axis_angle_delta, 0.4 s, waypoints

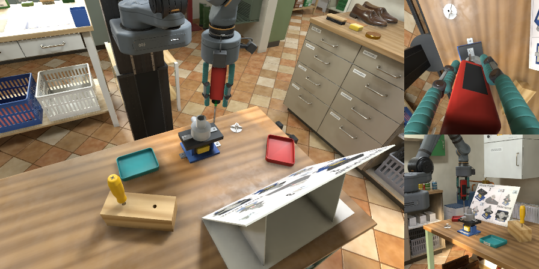R 505 110 225, -1 0 -100, 87 50 0, 48. Base. Camera 1006 -186 637, -64 32 -70, 43 90 2

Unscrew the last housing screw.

position: 0.1 0.1 -1.2; rotation: 0.62 -0.64 0.44 0.2; gripper: 3.8
base: 0.0 -0.1 0.0
